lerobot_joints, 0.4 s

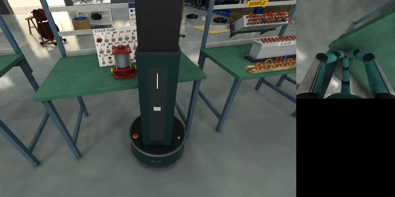R joints 13 48 36 -23 -43 -134, 696 -152 798, 19 7 -98, -71 70 -9, 13, tips 0 -14 152, 13 7 152, -14 8 152. Torso joints 644. Base. Camera -903 -12 1328, 78 8 -62, 7 -100 -3
{"j1.pos": 12.6, "j2.pos": 48.3, "j3.pos": 36.2, "j4.pos": -22.6, "j5.pos": -42.6, "j6.pos": -133.6, "grip.pos": 9, "thumb_x.pos": 0.0, "thumb_y.pos": -13.9, "thumb_z.pos": 151.8, "index_x.pos": 12.8, "index_y.pos": 7.4, "index_z.pos": 152.0, "middle_x.pos": -13.6, "middle_y.pos": 7.9, "middle_z.pos": 152.2, "t1.pos": 644.3, "forward.pos": 0.0, "left.pos": 0.0, "turn_left.pos": 0.0}

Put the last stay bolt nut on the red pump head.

{"j1.pos": 12.6, "j2.pos": 49.1, "j3.pos": 33.9, "j4.pos": -23.3, "j5.pos": -41.2, "j6.pos": -132.7, "grip.pos": 0, "thumb_x.pos": 0.0, "thumb_y.pos": -6.8, "thumb_z.pos": 148.2, "index_x.pos": 3.5, "index_y.pos": 2.8, "index_z.pos": 146.9, "middle_x.pos": -3.8, "middle_y.pos": 1.9, "middle_z.pos": 147.4, "t1.pos": 676.5, "forward.pos": 0.1, "left.pos": 0.0, "turn_left.pos": 0.0}
